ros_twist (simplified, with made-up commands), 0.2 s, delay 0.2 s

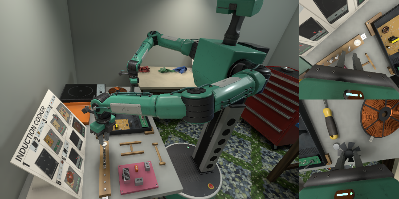R 523 -293 89, -1 0 -100, 0 -100 0, 28. L 735 201 95, 0 0 -100, -71 -71 0, 24. Base. Camera 724 764 661, -27 -82 -50, -96 25 12

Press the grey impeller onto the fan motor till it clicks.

right_twist: {linear: {x: 0.164, y: 0.173, z: 0.002}, angular: {x: 0.00, y: 0.00, z: 0.00}}
right_gripper: {position: 0.000}
left_twist: {linear: {x: -0.002, y: 0.001, z: 0.001}, angular: {x: 0.00, y: 0.00, z: 0.00}}
left_gripper: {position: 0.024}
cmd_vel: {linear: {x: 0.000, y: 0.000}, angular: {z: 0.00}}
